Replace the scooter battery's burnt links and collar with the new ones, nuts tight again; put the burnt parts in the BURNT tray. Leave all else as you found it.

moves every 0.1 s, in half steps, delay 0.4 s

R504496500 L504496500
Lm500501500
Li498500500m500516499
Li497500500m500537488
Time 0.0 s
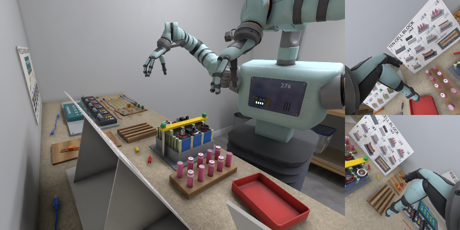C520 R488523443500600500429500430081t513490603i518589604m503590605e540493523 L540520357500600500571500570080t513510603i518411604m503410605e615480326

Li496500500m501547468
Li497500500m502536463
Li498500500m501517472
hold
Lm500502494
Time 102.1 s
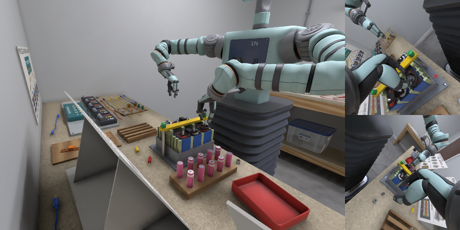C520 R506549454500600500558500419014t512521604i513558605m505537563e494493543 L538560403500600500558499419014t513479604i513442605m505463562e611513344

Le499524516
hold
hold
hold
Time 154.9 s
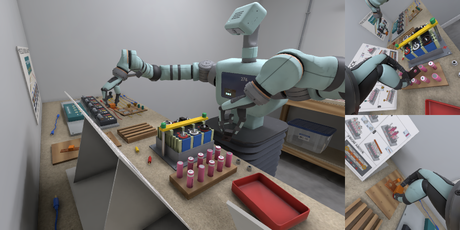C520 R447553418499600500432499427009t513525604i513555605m505538553e479529505 L549553359500600500591500460010t513476604i514446605m506462552e642512336

R605500464500446498500 L508582492
R605500462500446498500 L502560500
R609500464500444498500 L502528504
R609498466500444498500 L504506504
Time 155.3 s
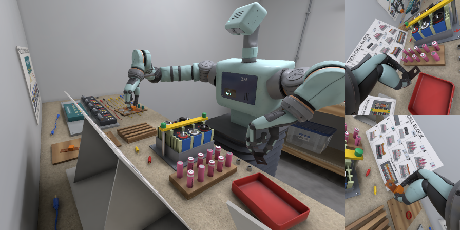C520 R467553411499600500463500407009t513525604i513555605m505538553e479532502 L562558345499600500599501487010t513476604i514446605m506462552e657504344

R607498468498444498500 L502496504
R603500466498444498500 Lt503484495i501515495
R591506471500450498500
R575512475500458498500
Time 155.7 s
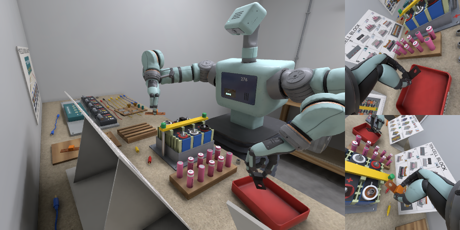C520 R493553401499600500509501400009t513525604i513555605m505538553e480534492 L563575343500600501599500488010t513477605i514447605m506462552e656508342

R548524486500474500500e521530465
R522534497
R508524502498500498500
R502508504
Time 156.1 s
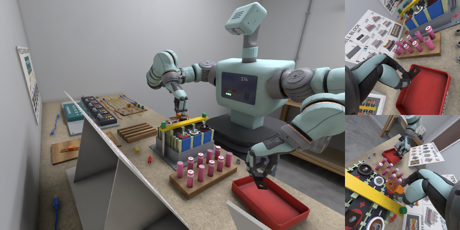C520 R515554394500600500549500413009t513525604i513555605m505538553e484536478 L564575343500600500599500488010t514477605i513446605m506462552e656508342

hold
hold
hold
hold
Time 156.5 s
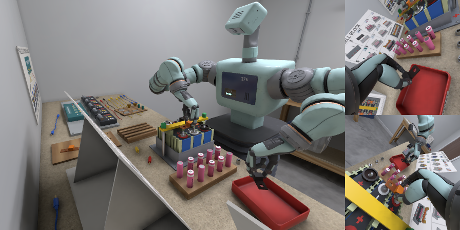C520 R522560391500600500558500419009t513525604i513555605m505538553e487542474 L564575343500600500599500488010t514476605i513446605m506462552e656508342

R498498504
L498496504
Lt500484495
R500496504
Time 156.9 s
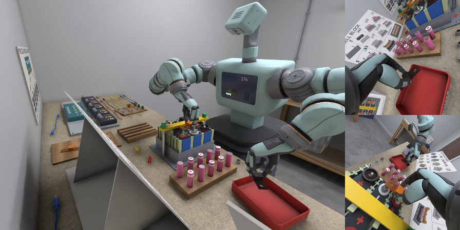C520 R522560391500600500558500419009t513525604i513555605m505538553e487542474 L564575343500600500599500488010t514476605i513446605m506462552e656508342

hold
hold
R498504504498498498500 L500518504
R496512504498498494500 L500538504498498500500
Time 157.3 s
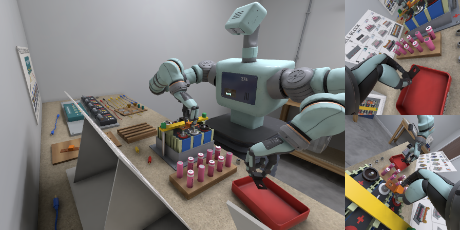C520 R522560391500600500558500419009t513525604i513555605m505538553e487542474 L563575343500600500599500488010t514476605i513446605m506462552e656508342

R498512504 L498544502
R500506504 L500542504
R502506504 L502536504
R502504504 L500530502
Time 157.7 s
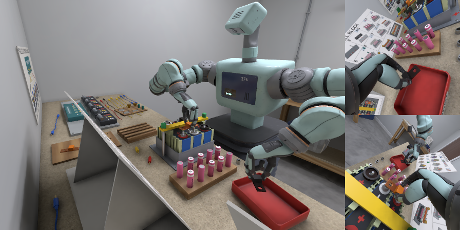C520 R521561392502600499559498419009t513525604i513555605m505538553e487543475 L563578343500600500599500488010t514476604i513446605m506462552e655509341

R500504502 L500524502
R500506502 L500520504t500488496i502512496
R500508504 Lt500496499i501504499
R500506504 L502502502t500501500i500499500
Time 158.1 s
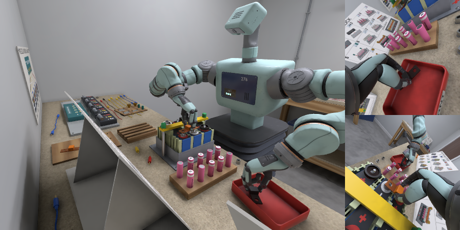C520 R521564392503600499559497419009t513525604i513555605m505538553e487546476 L563587343500600500599500489010t514476604i513446605m506462552e654514339

R500506502 Lt500501500i500498500
R500504502 L500500502500502500500t500502500i500498500
Lt500502500i500498500
L500496502500498500500t500504500i500496500m500501502
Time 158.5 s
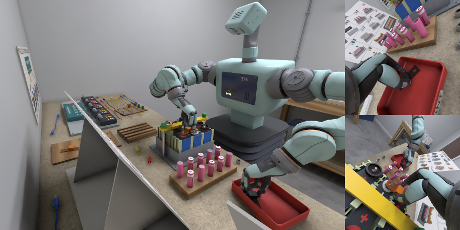C520 R521566392503600499559497419009t514525604i513555605m505538553e487547476 L563591343500600500599500489011t513477604i513446605m506462552e653517338

L502492504t500504500i500495500m500501505
L502490504m500501507
L500484502t499501500i500499500m500501506
R500498502 L500480502m500500505
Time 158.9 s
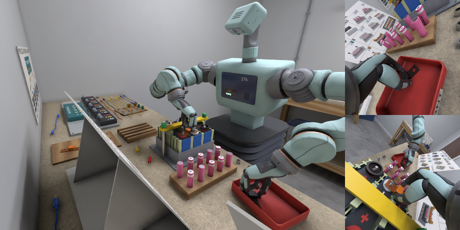C520 R521567392503600499559497419009t514525604i513555605m505538553e488548476 L563592343500600500599500488014t513479604i513443605m506462552e653518338

L500484504
Lm500500502
hold
L500498502
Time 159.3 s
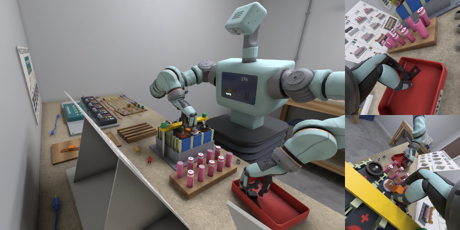C520 R521567392503600499559497419009t514525604i513555605m505538553e488548476 L563590343500600500599500489018t513482604i513439605m506464559e653516339

Rt500510497i501490497 L500494502
Rt500504499i500496499 L502468502
Rt500499500i500501500 L502438502
Rt500499500i500501500 L500410504
R502498504498502500500t500498500i500502500 L500392504
